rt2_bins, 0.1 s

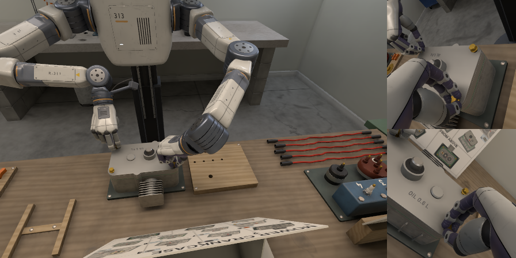R 453 -84 116, 5 1 -100, 99 9 5, 0, tips 15 41 122, 23 53 124, 6 54 124, -10 43 56, -22 42 51. L 564 105 117, -3 -4 -100, 70 71 -5, 0, tips 16 -39 124, 23 -54 124, 6 -52 124, -10 -42 59, -22 -41 54. Base. Camera 991 80 604, -76 14 -63, 16 99 3

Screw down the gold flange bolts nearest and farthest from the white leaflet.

0 128 128 128 129 127 92 255 128 128 128 128 128 128 128 128 128 128 128 128 128 128 128 128 127 128 128 128 92 252 127 129 128 128 128 128 128 128 128 128 128 129 128 128 128 128 128 128
